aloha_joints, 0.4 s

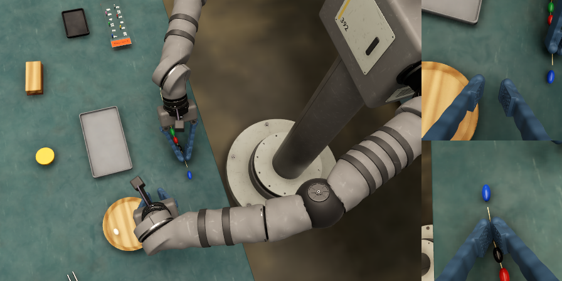R joints 66 22 -83 83 -111 66 -52, 556 64 17, 2 56 -83, 100 -3 0, 0. L joints 85 23 -109 41 -68 87 -108, 669 164 49, -12 -53 -84, -99 1 14, 20. Camera 752 478 1203, -22 -34 -92, -94 33 10
[1.476, 0.404, -1.906, 0.717, -1.184, 1.521, -1.881, 0.16, 1.161, 0.383, -1.442, 1.451, -1.939, 1.152, -0.903, 0.00]

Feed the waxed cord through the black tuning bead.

[1.476, 0.404, -1.906, 0.717, -1.184, 1.521, -1.881, 0.16, 1.168, 0.377, -1.460, 1.495, -2.021, 1.144, -0.752, 0.00]
